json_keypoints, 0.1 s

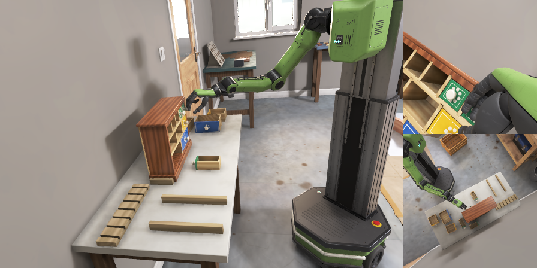R 677 -393 220, 62 -16 -76, 73 -22 64, 17, tips 15 30 124, 24 64 126, 6 60 124, -10 40 66. Base. Camera 1250 708 663, -44 -79 -42, -84 52 -11
{"arm": {"points": [602.0, -373.2, 312.2, 663.1, -388.7, 208.4, 690.5, -396.7, 232.4], "thumb": [15.2, 29.7, 124.4], "index": [23.6, 64.1, 125.9], "middle": [6.2, 59.8, 123.7], "ring": [-10.0, 40.0, 66.0]}, "base": [0.0, 0.0, 0.000]}

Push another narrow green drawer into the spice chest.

{"arm": {"points": [603.2, -375.9, 311.3, 662.8, -391.3, 206.4, 692.3, -400.0, 232.2], "thumb": [15.5, 30.0, 124.4], "middle": [6.3, 66.1, 126.1], "ring": [-10.0, 40.0, 65.2]}}
